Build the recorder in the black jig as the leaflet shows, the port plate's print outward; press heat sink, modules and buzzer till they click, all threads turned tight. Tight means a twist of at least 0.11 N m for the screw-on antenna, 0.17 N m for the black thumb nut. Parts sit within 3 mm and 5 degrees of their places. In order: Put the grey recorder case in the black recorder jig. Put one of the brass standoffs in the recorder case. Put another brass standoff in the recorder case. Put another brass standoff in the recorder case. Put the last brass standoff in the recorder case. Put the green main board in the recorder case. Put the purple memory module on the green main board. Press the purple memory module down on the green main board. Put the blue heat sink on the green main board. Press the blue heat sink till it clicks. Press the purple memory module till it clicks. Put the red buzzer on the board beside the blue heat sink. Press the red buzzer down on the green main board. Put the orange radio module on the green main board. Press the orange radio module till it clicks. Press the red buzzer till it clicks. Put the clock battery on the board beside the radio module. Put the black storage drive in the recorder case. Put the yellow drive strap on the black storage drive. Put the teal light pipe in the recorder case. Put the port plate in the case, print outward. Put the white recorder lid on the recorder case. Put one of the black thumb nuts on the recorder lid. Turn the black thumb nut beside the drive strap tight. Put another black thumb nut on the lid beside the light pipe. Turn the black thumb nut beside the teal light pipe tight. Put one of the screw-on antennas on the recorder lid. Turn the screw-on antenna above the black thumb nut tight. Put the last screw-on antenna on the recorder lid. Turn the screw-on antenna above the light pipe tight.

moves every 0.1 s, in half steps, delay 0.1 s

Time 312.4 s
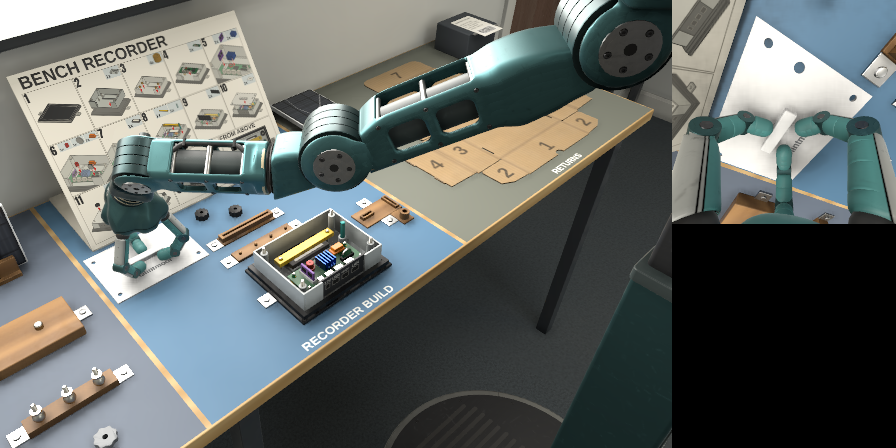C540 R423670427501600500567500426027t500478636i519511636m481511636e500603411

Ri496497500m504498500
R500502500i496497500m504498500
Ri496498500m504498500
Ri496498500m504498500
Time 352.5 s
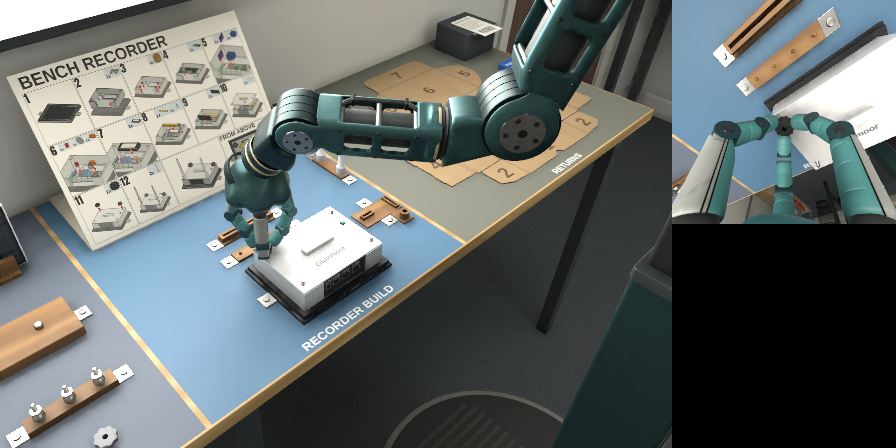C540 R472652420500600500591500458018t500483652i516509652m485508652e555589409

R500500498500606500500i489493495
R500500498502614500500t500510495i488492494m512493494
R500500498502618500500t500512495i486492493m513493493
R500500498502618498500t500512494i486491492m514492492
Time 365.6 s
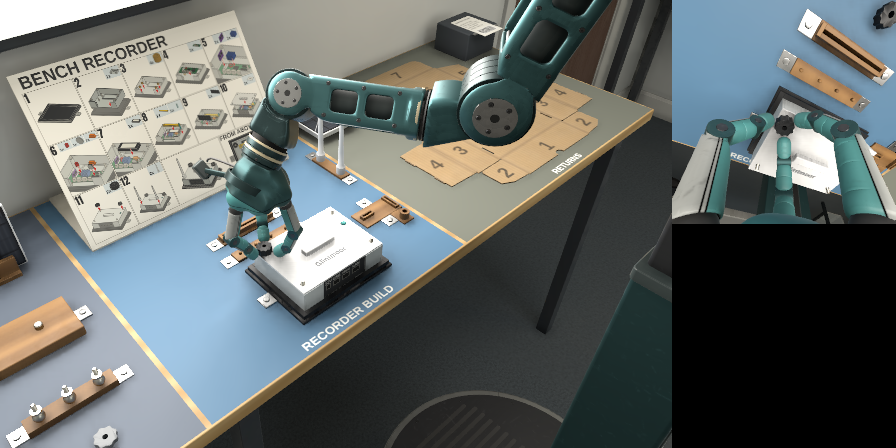C540 R473653419500600500569500572028t500478652i520511652m480511652e549588414

R498500500500384500500
R500500500500382500500
R498498500500382500500
R498498500500382498500
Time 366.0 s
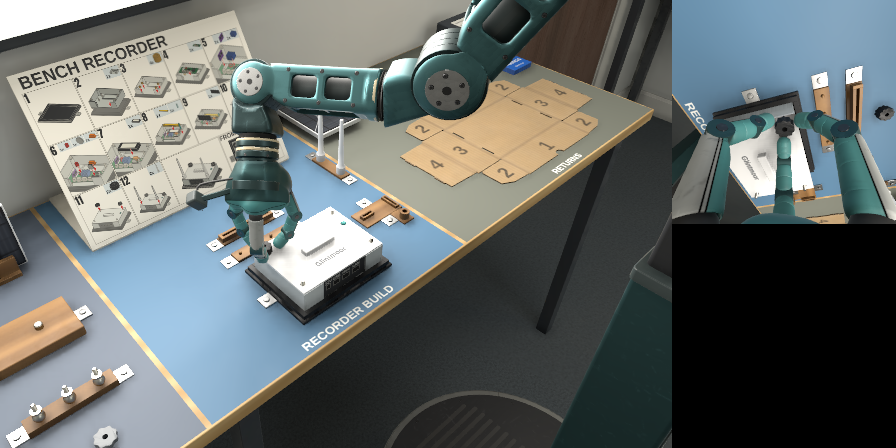C540 R473653420500600501494499600028t500478652i520511652m480511652e536581419

R500500500500382498500
R500500500500382498500
R500498498498384500500
R500498498498384500500
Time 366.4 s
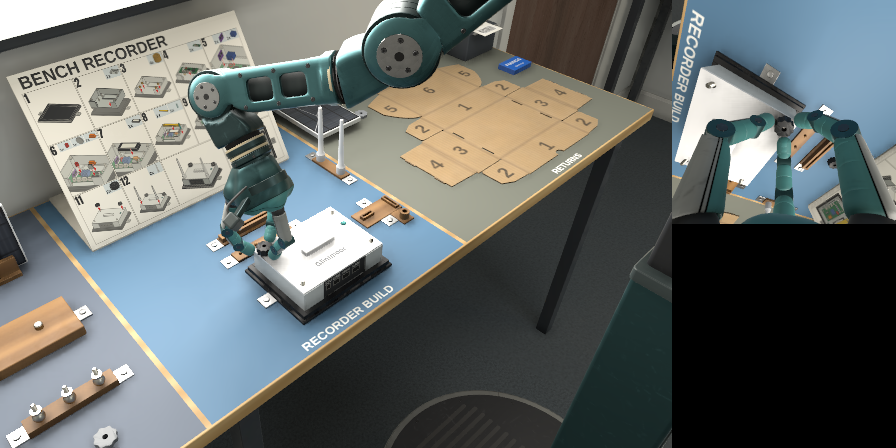C540 R472653420500600500423500563028t500478652i520511652m480511652e520571419

R500500498500382500500
R500500498502382500500
R500498498502382500500
R502500500500382498500
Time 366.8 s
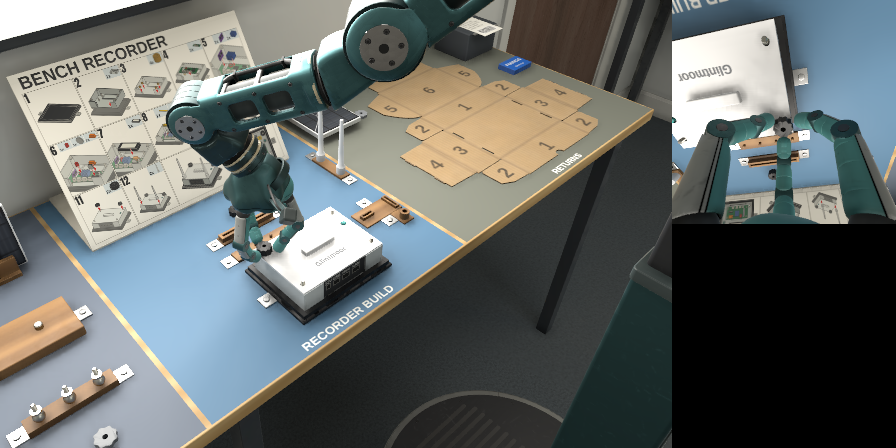C540 R472653420499600500401499486028t500478652i520511652m480511652e514566414

R502500500500384498500
R500500500500384500500
R502500500500384502500
R502500500500382500500
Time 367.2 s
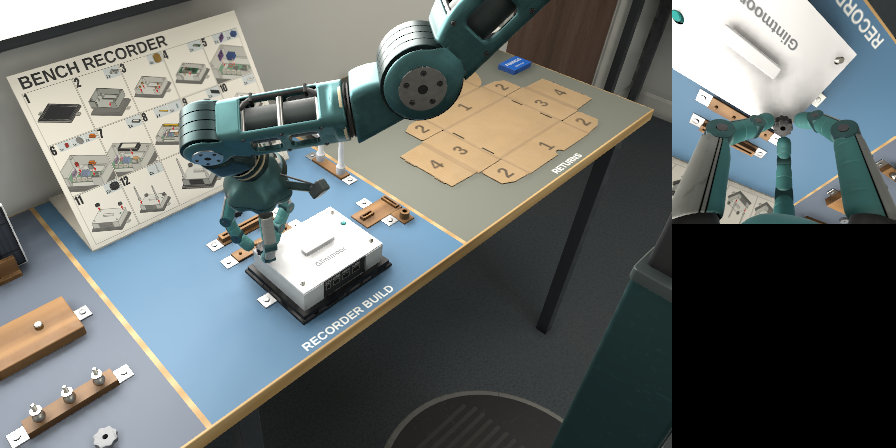C540 R472653420500600499444499417028t500478652i520511652m480511652e523574407

R502500500502382500500
R502500500502382500500
R504502502500384500500
R502502502498384500500
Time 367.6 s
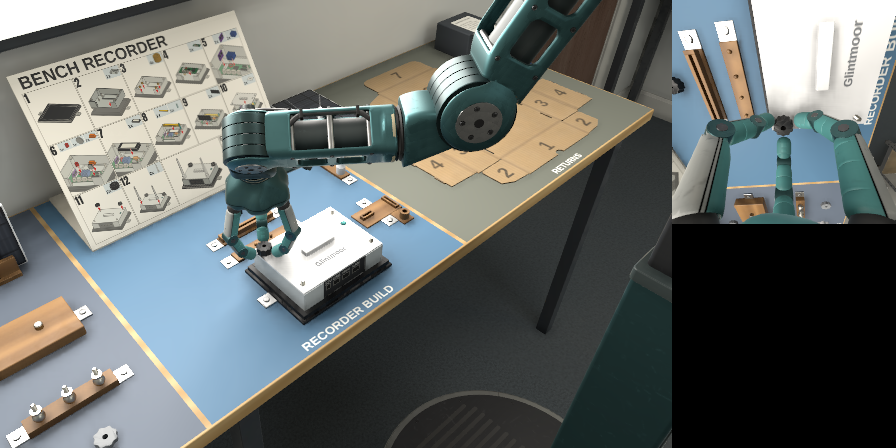C540 R472653419501600500523500403028t500478652i520511652m480511652e539584406

R502500500498386502500
R500500500500390502500
R500500502500402502500
R498500502500438502500
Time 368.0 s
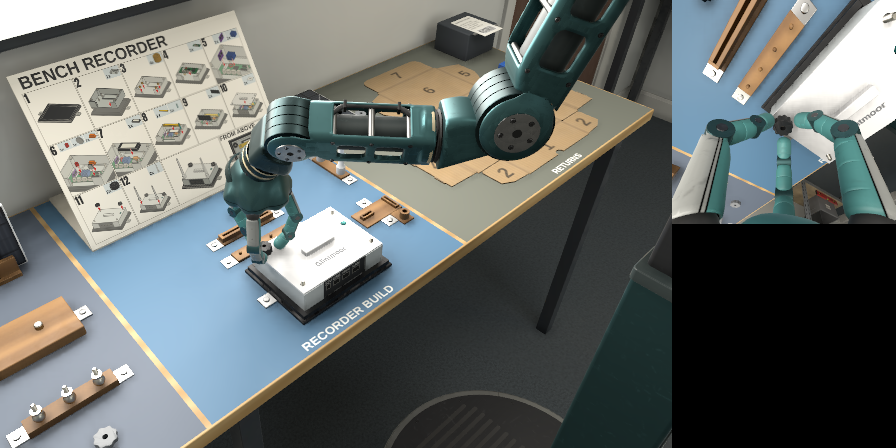C540 R473653419501600500585499448028t500478652i520511652m480511652e552589408

R498500502500474502500
R500500500
hold
Rt500502500i498499500m502499500
Rt500504500i496498500m504498500
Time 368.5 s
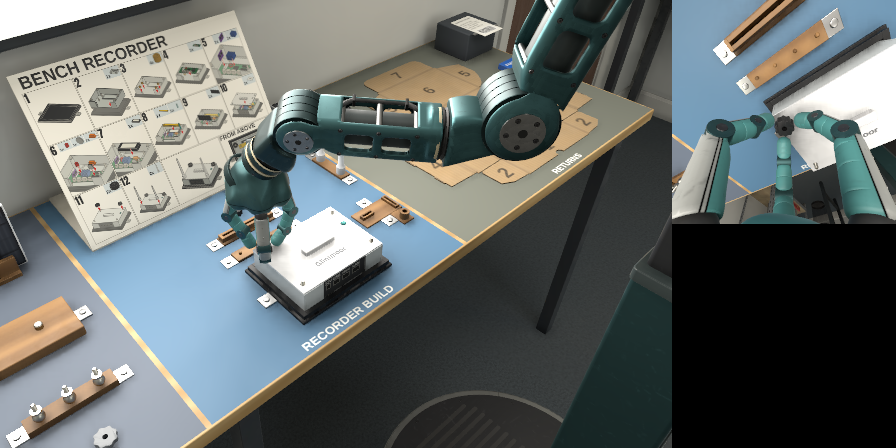C540 R472653420500600500594500465028t500478652i520511652m480511652e555589409

Rm504498500
Rt500504500i496498500m504498500
Rt500499500i500500501m504498500
Rt500499500i499500500m501500500
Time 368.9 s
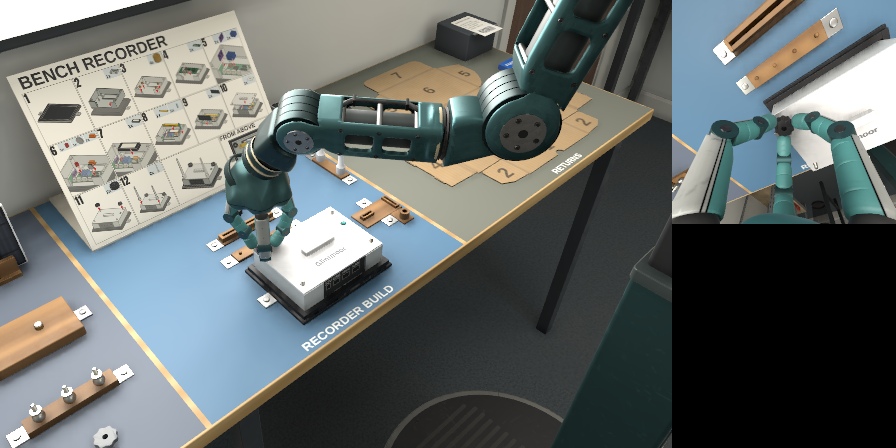C540 R472653420500600500594500465021t500482652i517510653m484509653e555589409

Rt500504498i493496497m506497497
Rt500509497i489493494m510494494
R500500500500508500500t500507497i490494495m509495495
R500500500500540498500t500508497i490494495m510494495
R500500500500576498500
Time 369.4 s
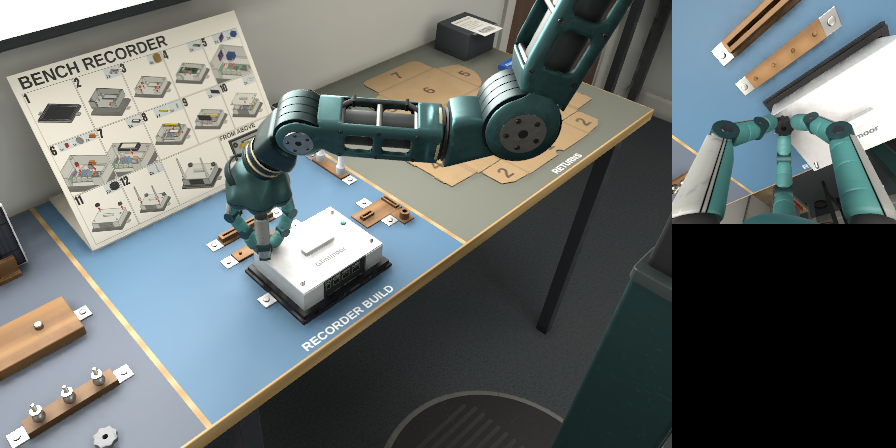C540 R472653420500600500592500460018t500482652i515509652m486508652e555589409

R500500500502602500500
R500500500502612500500t500509496i489494494m511494494
R500500500502616500500t500510495i488493493m512493493
R500500500500618500500t500511495i486492492m514492492
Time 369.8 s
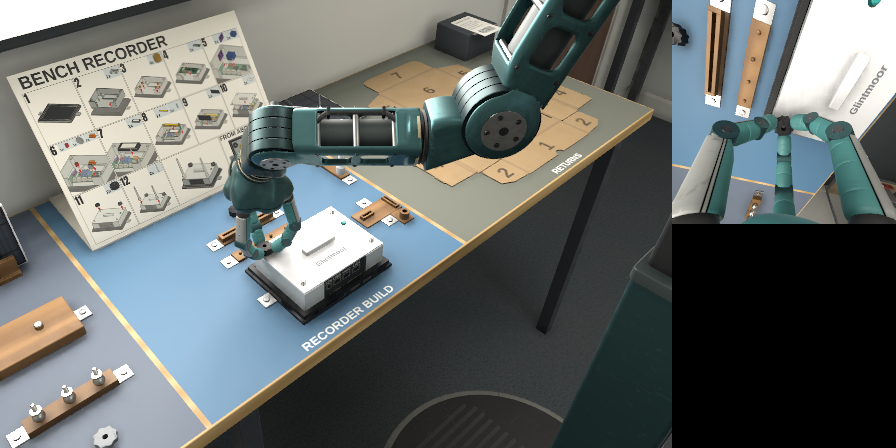C540 R473653420500600500544500410018t500482652i515509652m486508652e547587407

R500500500500618500500
R500500500500618500500
R500500500500618500500
R502500500500618498500
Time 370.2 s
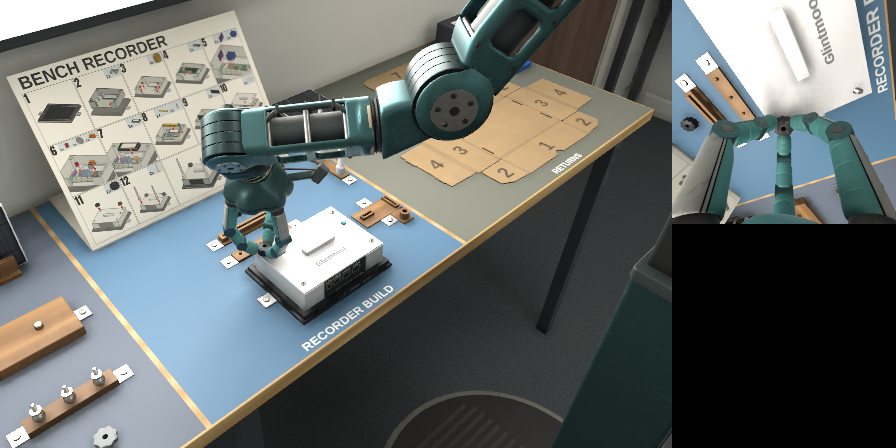C540 R472653420500600500463500407017t500482652i515509652m486508652e532580406

R502500498500616498500
R502500498500616498500
R502500498500618500500
R502500500500618500500
